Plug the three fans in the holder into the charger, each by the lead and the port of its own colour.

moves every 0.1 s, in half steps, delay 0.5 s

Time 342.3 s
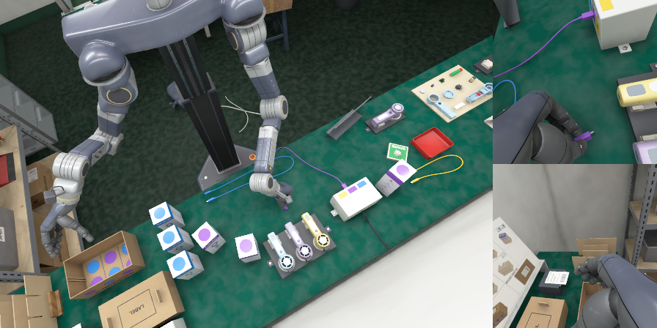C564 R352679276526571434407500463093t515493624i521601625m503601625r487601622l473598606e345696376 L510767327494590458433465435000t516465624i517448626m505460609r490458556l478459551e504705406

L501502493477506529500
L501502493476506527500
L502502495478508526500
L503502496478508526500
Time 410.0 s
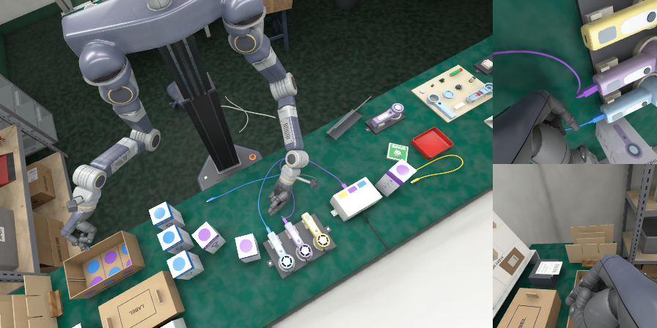C564 R349700277525571434406501466000t521544580i517546624m507544574r490540566l478539560e375709385 L496755317435511425485401498013t515473624i515434626m506456574r490460566l479461559e514704431

L492496502502508495500
L482494505506516490500
L473494508509520484500
L466494512509526479500
L460496515506528478500
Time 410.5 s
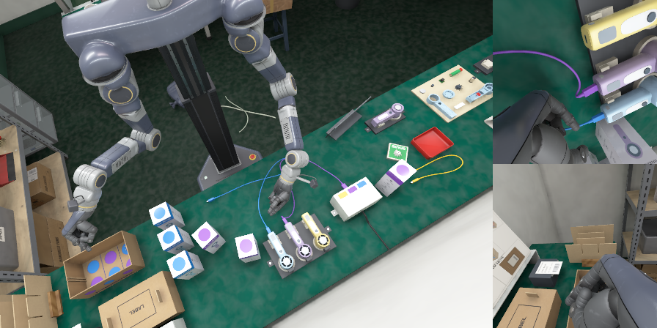C564 R349700278525571434406501466000t521544580i517546624m507544574r490540566l478539560e375709385 L496755317435511425485401498013t515473624i515434626m506456574r490460566l479461559e514704431

L458496514505528477500e528486476
L456498515503528476500e525486475
L457498517501528477500
L455500518500528475500
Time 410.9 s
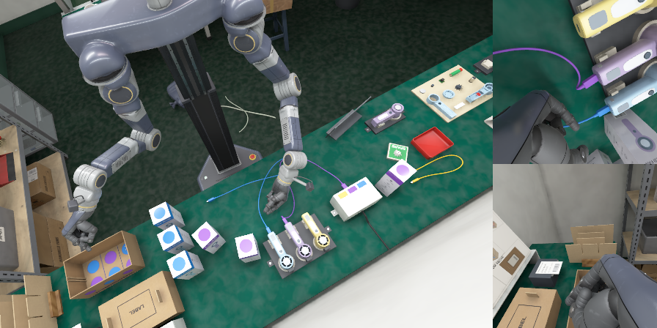C564 R350700278525571434406501466000t521544580i517546624m507544574r490540566l478539560e375709385 L491755319428521434475403496013t515473624i515434626m506456574r490460566l479461559e518703429

L455500518497528474500
L458500516496528475500
L460500515494526476500
L461500517492526477500
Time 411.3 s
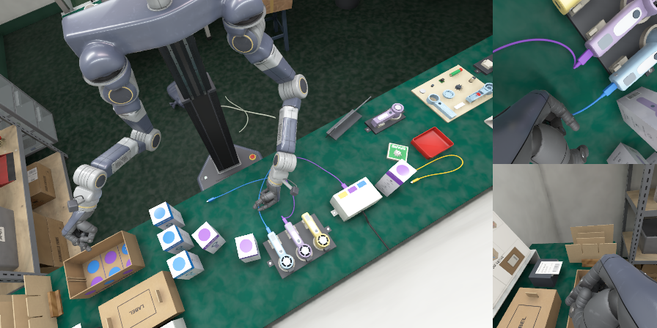C564 R349700278525571434406501466000t521544580i517546624m507544574r490540566l478539560e375709385 L482755322421537452458409500013t515473624i515434626m506456574r490460566l479461559e523700424

L465500515492528477500e507490476
L467500515491528475500e508490473
L469500514491526475500e503494476
L471498514491526475500e501494477
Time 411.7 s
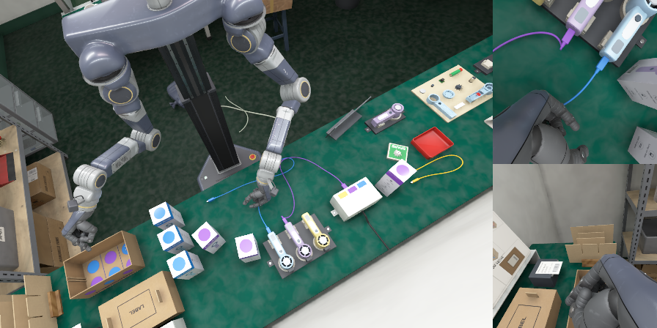C564 R349700278525571434406501466000t521544580i517546624m507544574r490540566l478539560e375709385 L472756326421552468442419512013t515473624i515434626m506456574r490460566l479461559e525699420

L471498514491526475500e500494475
L471498514489526476500e498494476
L473500513489526476500
L471500514489526476500
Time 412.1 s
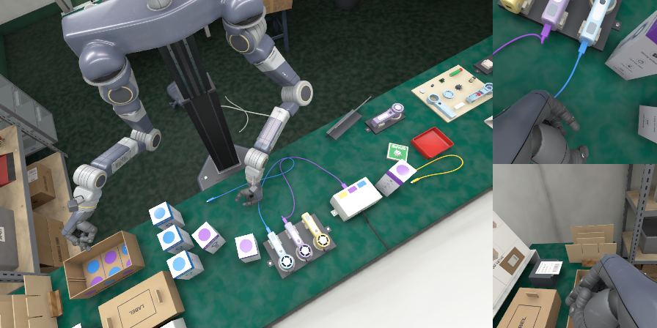C564 R349700278525571434406501466000t521544580i517546624m507544574r490540566l478539560e375709385 L465757330426564480433432531013t515473624i515434626m506456574r490460566l479461559e526697415

L471500514488526477500
L469500514486526478500
L467502515485524476500
L466502516484524479500e488500477
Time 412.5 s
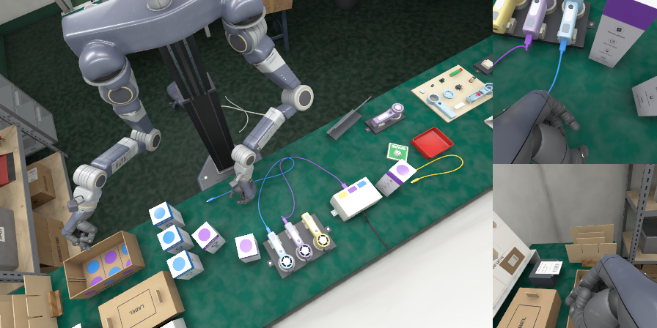C564 R349700278525571434406501466000t521544580i517546624m507544574r490540566l478539560e375709385 L459757333436576489430448549013t515473624i515434626m506456574r490460566l479461559e525696410

L464504517482526480500e490498478
L463504520481526481500
L461506521480526484500
L465506519481522490500
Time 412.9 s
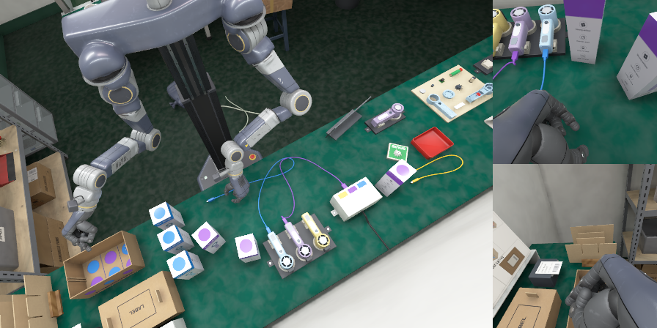C564 R349700278525571434406501466000t521544580i517546624m507544574r490540566l478539560e375709385 L453758336449586492434467567013t515473624i515434626m506456574r490460566l479461559e524695405

L471506518483518493500
L479504516488512495500
L486502512492508498500
L492500507495504498500
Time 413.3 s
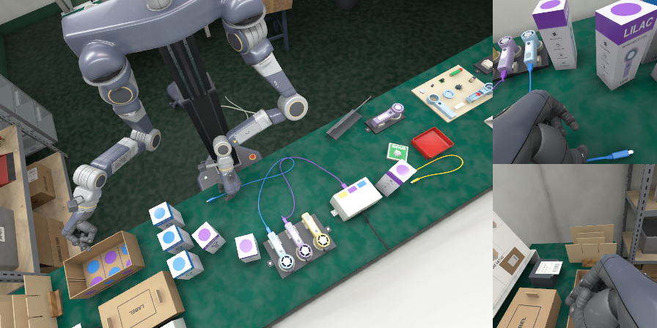C564 R349700277525571434406501466000t521544580i517546624m507544574r490540566l478539560e375709385 L445759339461591489445487582013t515473624i515434626m506456574r490460566l479461559e520696401

hold
hold
hold
hold
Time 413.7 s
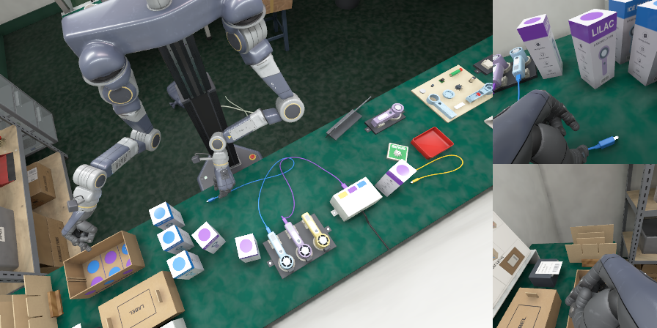C564 R349700278525571434406501466000t521544580i517546624m507544574r490540566l478539560e375709385 L439760342464592483455499589013t515473624i515434626m506456574r490460566l479461559e518697400

hold
hold
L503500501
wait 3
L495506503
L488516500
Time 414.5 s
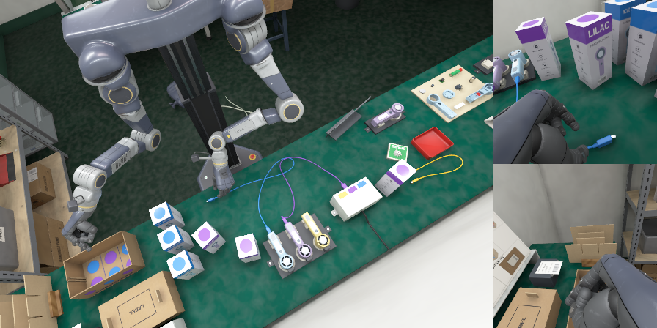C564 R349700278525571434406501466000t521544580i517546624m507544574r490540566l478539560e375709385 L438760342464592482456501590013t515473624i515434626m506456574r490460566l479461559e517697400

L483524498501500502500e481506494
L479528495
L481532494
L482532496
L486528496
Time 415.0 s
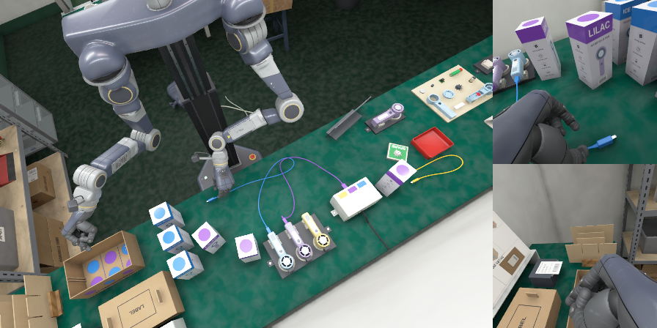C564 R349700278525571434406501466000t521544580i517546624m507544574r490540566l478539560e375709385 L438761342464592482456500590013t515473624i515434626m506456574r490460566l479461559e517697401

L489522497
L494516497
L496512500
L498506501
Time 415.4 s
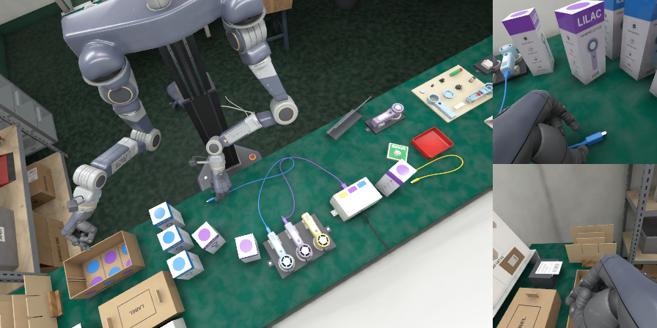C564 R349700277525571434406501466000t521544580i517546624m507544574r490540566l478539560e375709385 L434767341464592483456500590013t515473624i515434626m506456574r490460566l479461559e512700400

hold
hold
hold
L499502503t501496501i501506500
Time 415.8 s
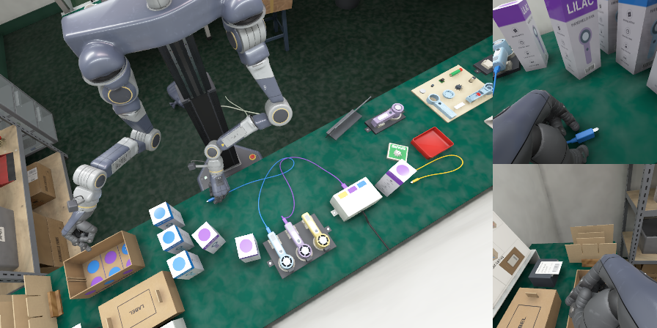C564 R349700278525571434406501466000t521544580i517546624m507544574r490540566l478539560e375709385 L431773340464592483456500590013t515473624i515434626m506456574r490460566l479461559e507701400

L499500503500502500500
Lt500496500i500507500
Lt500494500i500506500
Lt500493500i501506500
Li501507500
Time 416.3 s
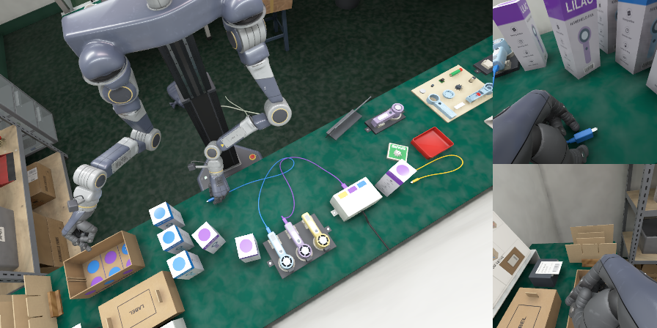C564 R349700278525571434406501466000t521544580i517546624m507544574r490540566l478539560e375709385 L431773339464591482456500590012t515473624i515435626m506456574r490460566l479461559e507701400

Lt499493499i501506499
Lt500494498
Lt500486495i502512495m500500498r500500498l500499499
Lt501479492i503519492m500500497r500500497l501500497
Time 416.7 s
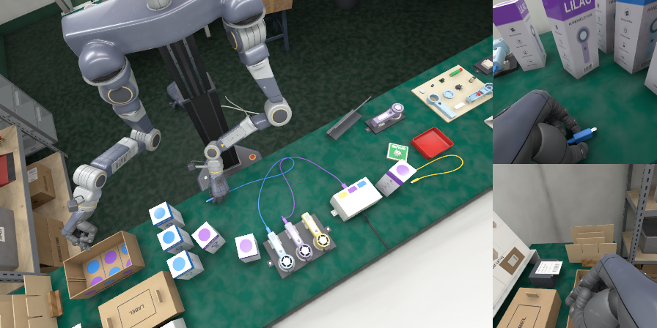C564 R349700278525571434406501466000t521544580i517546624m507544574r490540566l478539560e375709385 L431773340463591483457500590004t515468625i516442626m506456574r490460566l479461559e507701400

L503498501t502474489i505524488m500500497
L503488501t504464482i506534479m500500497r500500497l501500497
L501476502t505473488i501528485m500500497r500500497
L502470504t507481493i502520491m500500497l500500498e511494492
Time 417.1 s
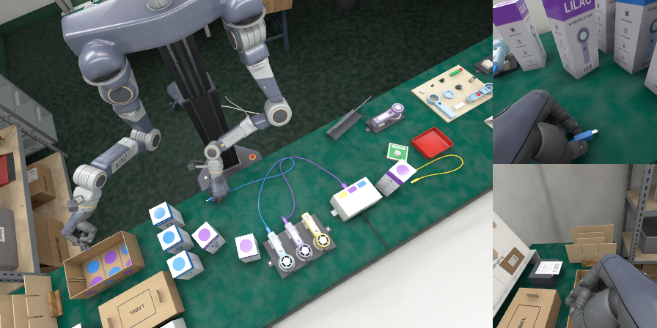C564 R349700278525571434406501466000t521544580i517546624m507544574r490540566l478539560e375709385 L431773340463591483457499590000t516466625i516445626m506456574r490460566l479461559e507701400

L502472504t509483494i503517493m500500497r500500497l500500498
L501482502m500500497l500500498
Li500518492m500500497r500500497l500499498
hold
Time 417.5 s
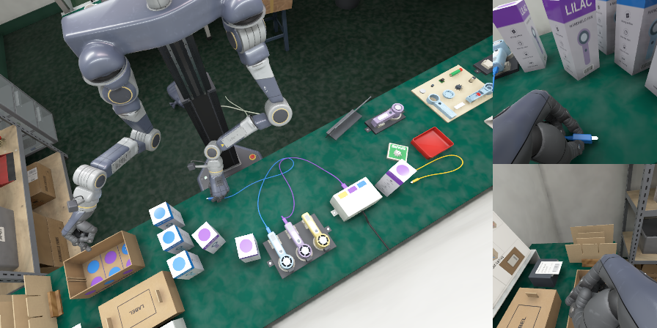C564 R349700277525571434406501466000t521544580i517546624m507544574r490540566l478539560e375709385 L431772339463591483457500590000t511463624i517447626m506456570r490460563l479461556e507701400

Lm500500497r499499498l500499498
Lt506482494i503517493m500499498
Lm499504502l500499499
Lm499500507
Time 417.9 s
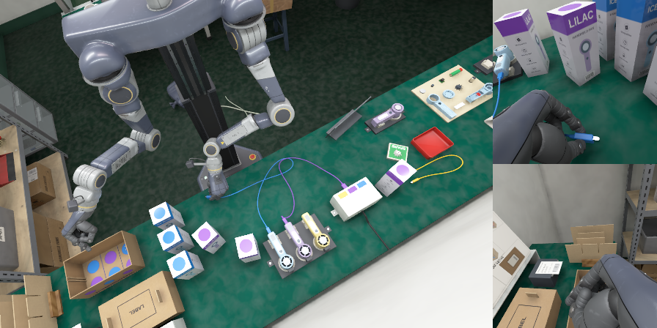C564 R349700277525571434406501466000t521544580i517546624m507544574r490540566l478539560e375709385 L431767339463591483457500590000t514463624i522447626m506456566r491460560l479461553e509700399

Lt503482493m500500508
Lm500499508r500500499
Lm500499507
Lm500500506
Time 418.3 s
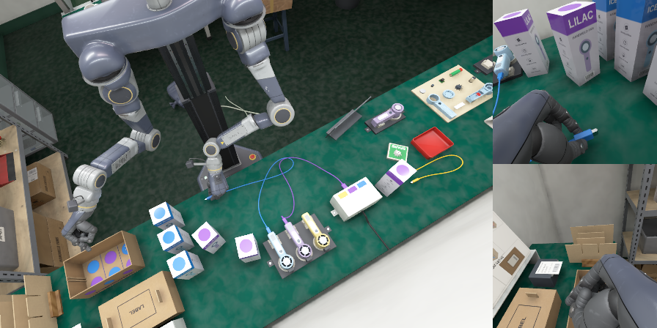C564 R349700277525571434406501466000t521544580i517546624m507544574r490540566l478539560e375709385 L431767339463591483457500590000t517464625i518446626m506455563r490459557l479459551e509700399

Lt504482494m500501505
Lm500502504
hold
hold
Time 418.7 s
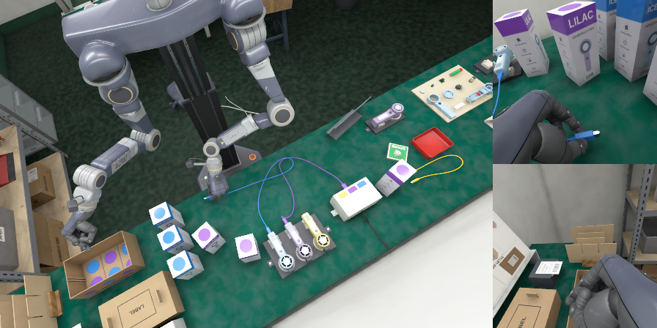C564 R349700277525571434406501466000t521544580i517546624m507544574r490540566l478539560e375709385 L431767339463591483457500590000t517464624i521446626m506457573r490459557l478459551e509700399

Lm500503503
Lm500501504
Lm500501505
Lm500500505
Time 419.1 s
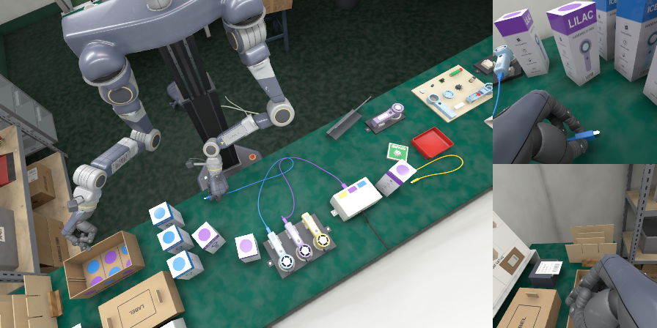C564 R349700277525571434406501466000t521544580i517546624m507544574r490540566l478539560e375709385 L431767339463591483457500590000t517464625i521446626m506458579r490459557l478459551e509700399

Lm500501505
Lm500501505
Lm500501504
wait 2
Lm500500505
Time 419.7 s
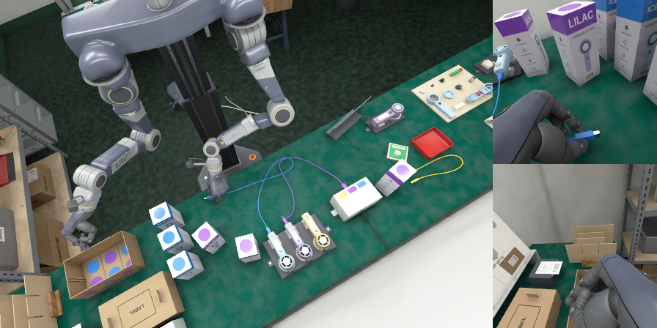C564 R349700277525571434406501466000t521544580i517546624m507544574r490540566l478539560e375709385 L431767339463591483457500590000t517464625i521446626m506460586r490459557l478459551e509700399

hold
Lm500500505
Lm500500505
Lm500500505
Lm500500505
hold
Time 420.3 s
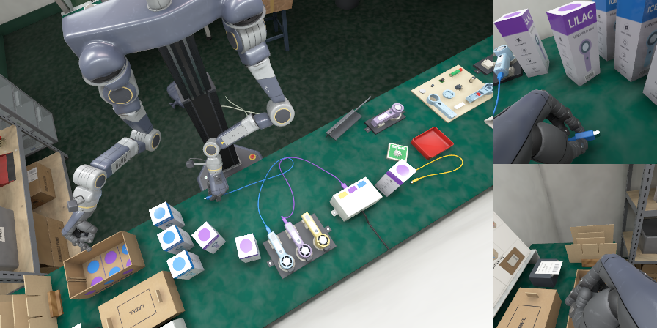C564 R349700277525571434406501466000t521544580i517546624m507544574r490540566l478539560e375709385 L431767339463591483457500590000t517464625i521446626m506461592r490459557l478459551e509700399

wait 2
Lm500499505
hold
Lm500499505
Lm499498505
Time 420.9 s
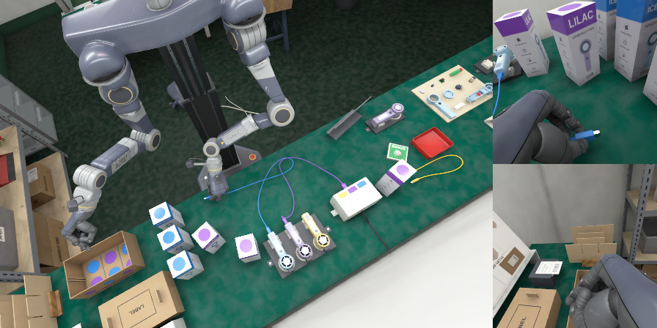C564 R349700277525571434406501466000t521544580i517546624m507544574r490540566l478539560e375709385 L431767339463591483457500590000t518464625i521446626m506461602r490459557l478459551e509700399

Lm499498505
Lm500498505
hold
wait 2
L508482489505494502500
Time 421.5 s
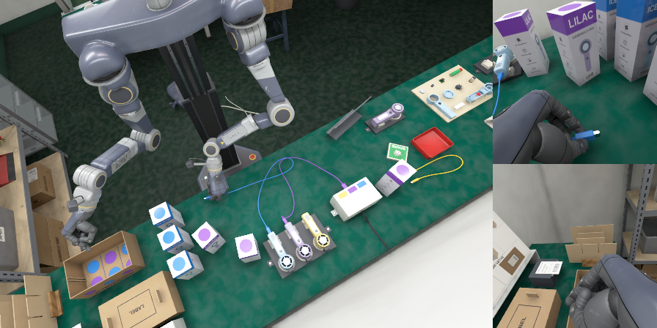C564 R349700277525571434406501466000t521544580i517546624m507544574r490540566l478539560e375709385 L431767339463591483457500590000t517464625i521446626m505460609r490459557l478459551e509700399

L515464474511486503500
L523454463516478505500
L531450460519474506500e503486476
L535452465521474509500e506486478
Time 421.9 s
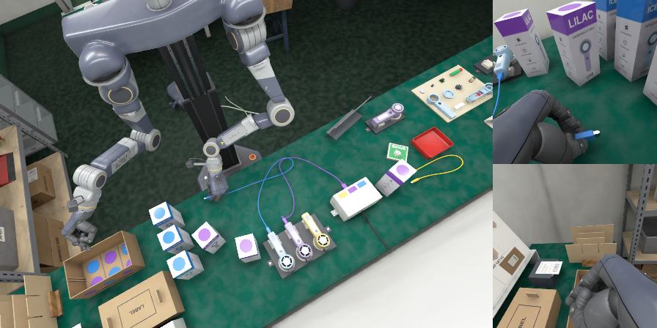C564 R349700277525571434406501466000t521544580i517546624m507544574r490540566l478539560e375709385 L431767339463591483457500590000t517464625i521446626m505458613r490459557l478459551e509700399

L538460473520472512500e508490486
L540470481518472513500
L542476486517472514500
L544484492516472516500
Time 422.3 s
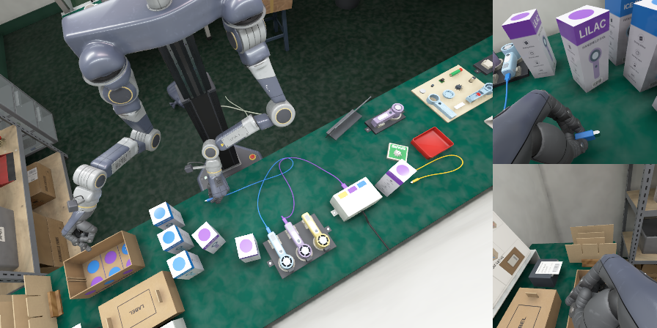C564 R349700278525571434406501466000t521544580i517546624m507544574r490540566l478539560e375709385 L434761334463592486448492585000t517464625i521446626m505458613r490459557l478459551e509700397

L545490498515472519500
L545494503513474520500
L549498505512474518500e514506531
L550502509512474518500e515506535
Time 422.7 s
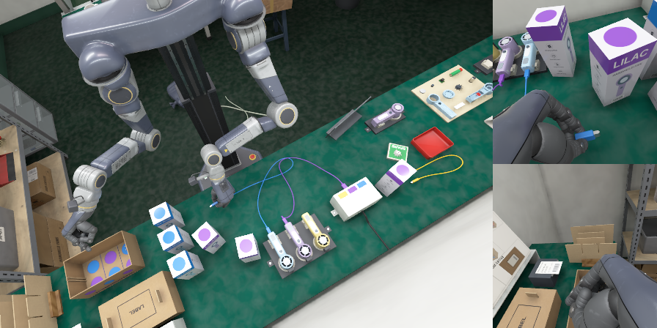C564 R349701277525571434406501466000t521544580i517546624m507544574r490540566l478539560e375709385 L442752328458590492433475570000t517464625i521446626m505458613r490459557l478459551e511697394

L549504510511474521500e509510541
L543504508508476519500e505512538
L536504508506482515500
L526502506506488511500
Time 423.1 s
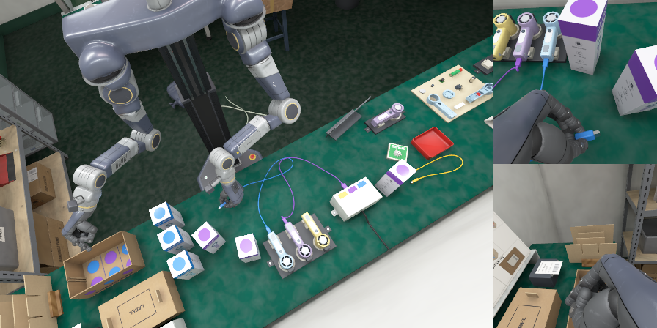C564 R349700277525571434406501466000t521544580i517546624m507544574r490540566l478539560e375709385 L451749326447585492425458551000t517464625i521446626m505458613r490459557l478459551e513699400

L519502506504490507500
hold
L504500503
hold
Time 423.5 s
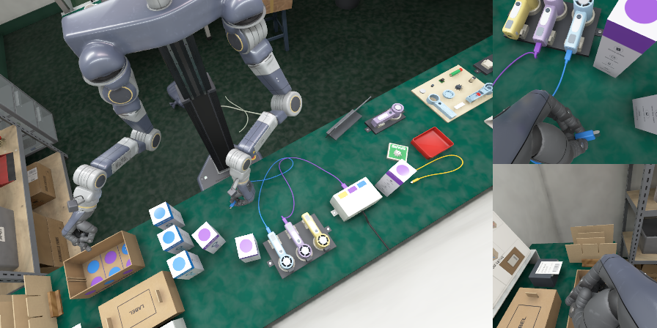C564 R349700278525571434406501466000t521544580i517546624m507544574r490540566l478539560e375709385 L461750327437577488424443532000t518464625i521446626m505458613r490459557l478459551e516701408

hold
hold
B499506500
B498517499
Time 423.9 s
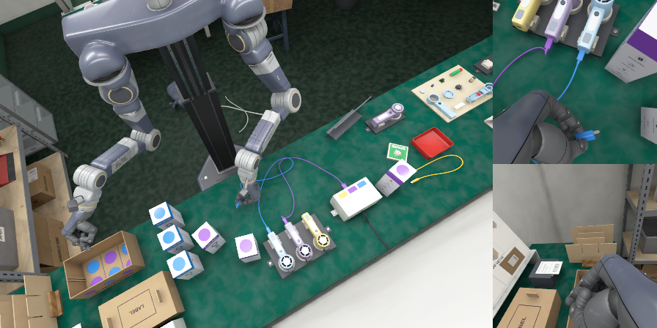C564 R349700278525571434406501466000t521544580i517546624m507544574r490540566l478539560e375709385 L465750328433573485426437524000t518464625i521446626m505458613r490459557l478459551e515702412

B497529497
L508498507499500503500 B496539496
L508498507 B495548495
B494556495
B494561494
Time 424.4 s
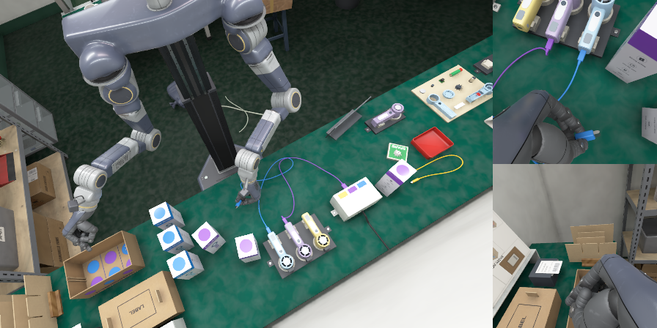C564 R350701278525571434406501466000t521544580i517546624m507544574r490540566l478539560e376709385 L466750328434574485425438524000t518464625i521446626m505458613r490459557l478459551e516702412

B494563494
B494562494
B494560494
B494556494
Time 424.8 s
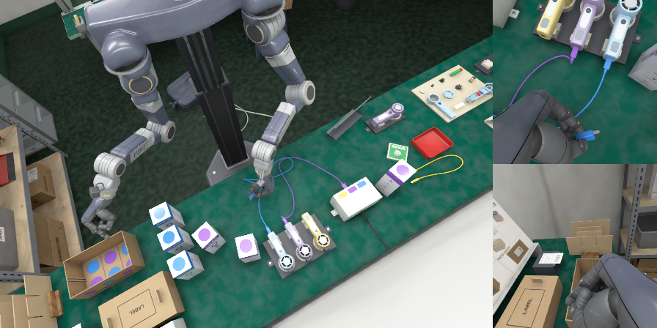C564 R365700289524571433406501467000t521544580i517546624m507544574r490540566l478539560e390709394 L482750337433573486426437525000t518464625i521446626m505458613r490459557l478459551e530702420

B495550495
B496542496
B497533497
B498521498
